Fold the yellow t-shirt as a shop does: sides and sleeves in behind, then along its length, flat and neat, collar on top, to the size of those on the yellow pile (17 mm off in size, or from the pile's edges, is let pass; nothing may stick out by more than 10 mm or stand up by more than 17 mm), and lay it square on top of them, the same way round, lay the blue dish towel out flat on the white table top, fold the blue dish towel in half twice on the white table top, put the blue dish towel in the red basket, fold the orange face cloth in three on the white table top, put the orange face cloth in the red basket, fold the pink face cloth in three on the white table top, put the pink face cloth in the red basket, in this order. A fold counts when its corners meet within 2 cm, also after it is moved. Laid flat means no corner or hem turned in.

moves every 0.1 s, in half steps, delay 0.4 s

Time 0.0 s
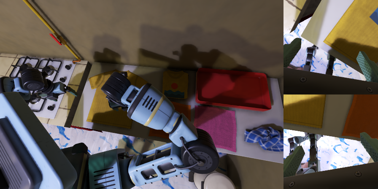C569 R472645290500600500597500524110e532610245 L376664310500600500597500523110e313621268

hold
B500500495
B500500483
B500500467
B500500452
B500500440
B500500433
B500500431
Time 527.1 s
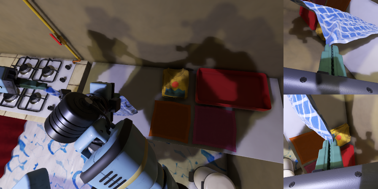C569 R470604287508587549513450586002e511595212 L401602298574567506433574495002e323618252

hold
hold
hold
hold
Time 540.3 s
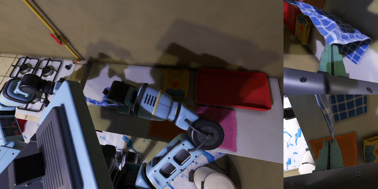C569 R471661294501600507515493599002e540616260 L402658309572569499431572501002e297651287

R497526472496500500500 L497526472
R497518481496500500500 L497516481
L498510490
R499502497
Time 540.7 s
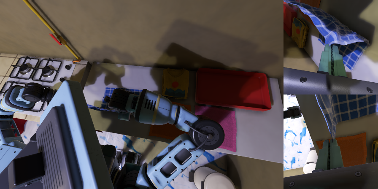C569 R470668286500600502515498599002e542619259 L401666302572570499430572501002e292653283

hold
hold
hold
hold
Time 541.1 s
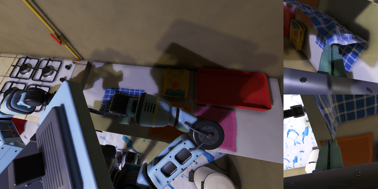C569 R470671283500600500515500599002e542621259 L401669299572570499430572501002e290654280

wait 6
R501504512497500501500 L500504509500502500500
R503508523496500500500 L500508520
R505512537493500501500 L499514530501504503500
R505514546493500501500 L501518538501506503500
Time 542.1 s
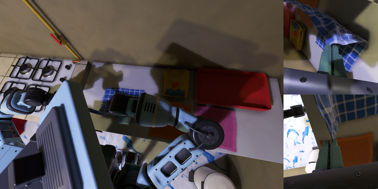C569 R470671283500600500515500599002e542621259 L401669299572570499430572501002e290654280

R506516549491500500500e488506517 L501520542
R506516549491500500500 L503518543500504500500
R507514547490500502500 L504518544
R507518547490500502500 L505520546e517504516
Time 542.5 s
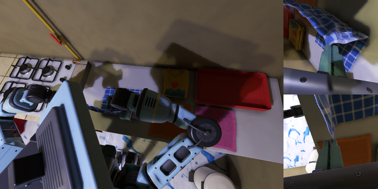C569 R470672287500600497515503599002e542623261 L401671302571570498430571502002e292655281

R507520547491500500500 L505520546501500503500
R507520547491500500500 L505518546
R505520546490500502500 L508520545
R506522545490500502500 L508522545
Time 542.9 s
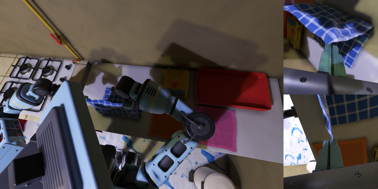C569 R472676298498599490515510598002e539625265 L401674312571570495430571504002e295658284

R506524545491500500500 L506524545
R506526545491500500500 L506526545
R505528542491500500500e471514524 L505530542
R506530540490500502500e473510521 L506532540
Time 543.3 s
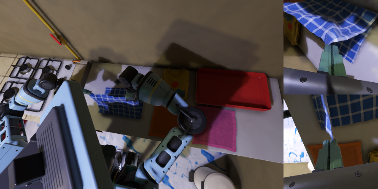C569 R473680309497598481515519597002e535629270 L403679323570571495429571505002e299660288

R507532538490500502500e473518521 L506532540
R505534537491500500500e470526522 L505534537
R504536535491500500500e469524521 L504536535
R505538533493500501500e465520524 L505538533
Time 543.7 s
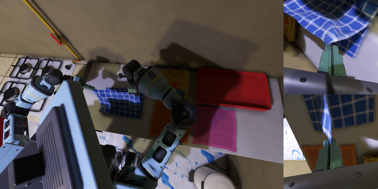C569 R475685318496597475515525596002e529632275 L404684331570571495429571505002e304663291

R505544528491500500500 L505542528
R506544527491500500500 L503544528
R503546523493500501500 L503546523
R502548521493500501500 L503548519
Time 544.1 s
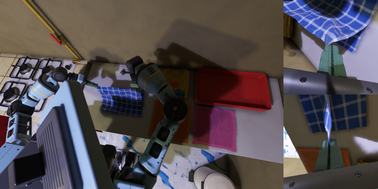C569 R476694327495594467514533593002e522637280 L406693340570571495429571505002e308666294

R502550516493500501500 L503548517
R502548514493500501500 L502548514e513514501
R503538512496500500500 L501538512e510510502
R501526507496500500500 L500526509e508508501
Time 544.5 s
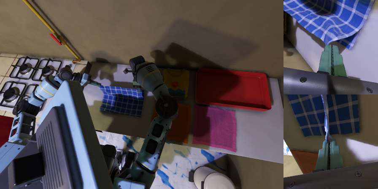C569 R477703332494592461514539591002e515643285 L407702346571571495429571505002e313670295

R501514503 L501514503
R499504502500500500500 L500504500
R500500500
hold
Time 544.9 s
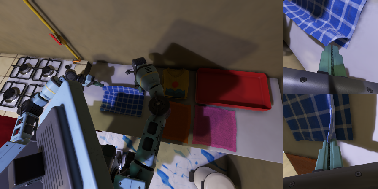C569 R478712335493590457514543589002e507649287 L407711349571571495429571505002e315674295

hold
hold
hold
R498488490503500499500 L498490490
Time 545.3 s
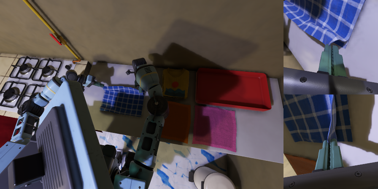C569 R478714335493590457514544589002e505651288 L407712349571571495429571505002e316674295

R497476481507500499500 L498478479
R497464472509500500500 L498466466500498500500
R497458463511500500500e559464476 L497458457
R496452461512500499500 L495454454500498500500
R497452459512500499500 L495454454500498500500
R495454458512500499500 L496456454
